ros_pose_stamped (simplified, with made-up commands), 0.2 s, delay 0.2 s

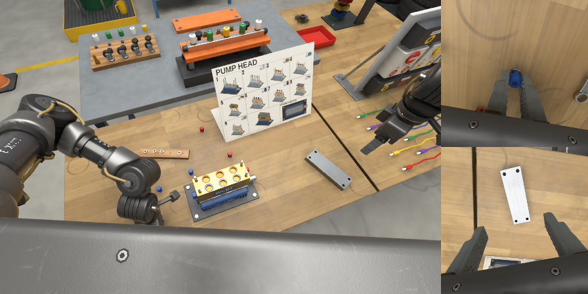R 441 -417 252, 1 0 -100, -69 72 -1, 76. L 235 213 29, 0 0 -100, -92 -39 0, 16. Base. Head 3 60. Camera 117 3 751, 50 2 -87, 5 -100 0
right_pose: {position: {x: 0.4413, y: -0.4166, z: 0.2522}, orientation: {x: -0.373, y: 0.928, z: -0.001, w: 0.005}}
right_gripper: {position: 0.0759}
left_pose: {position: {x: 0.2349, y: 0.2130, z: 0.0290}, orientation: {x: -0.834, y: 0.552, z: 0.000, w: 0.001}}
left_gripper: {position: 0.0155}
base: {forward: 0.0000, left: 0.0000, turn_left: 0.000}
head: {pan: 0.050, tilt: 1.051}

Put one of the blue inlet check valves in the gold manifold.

right_pose: {position: {x: 0.4413, y: -0.4166, z: 0.2523}, orientation: {x: -0.373, y: 0.928, z: -0.001, w: 0.005}}
left_pose: {position: {x: 0.2451, y: 0.2062, z: 0.0664}, orientation: {x: -0.834, y: 0.552, z: -0.001, w: 0.001}}
left_gripper: {position: 0.0000}
